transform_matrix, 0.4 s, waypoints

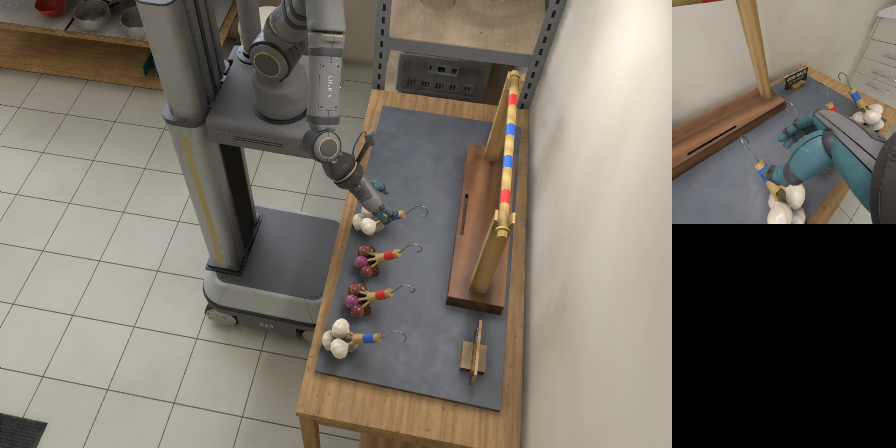R 367 -248 165, 44 52 -73, 48 -82 -30, 38, tips 12 14 105, 17 64 105, 4 64 106. Base. Camera 433 -1045 1219, -13 56 -82, 98 22 0
matrix: 0.758 0.482 0.440 0.367 0.220 -0.824 0.522 -0.248 0.614 -0.299 -0.730 0.165; gripper: 0.038; thumb: 0.012 0.014 0.105; index: 0.017 0.064 0.105; middle: 0.004 0.064 0.106
base: 0.000 0.000 0.000

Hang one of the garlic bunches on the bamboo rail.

matrix: 0.810 0.361 0.463 0.355 0.029 -0.813 0.582 -0.245 0.586 -0.458 -0.669 0.116
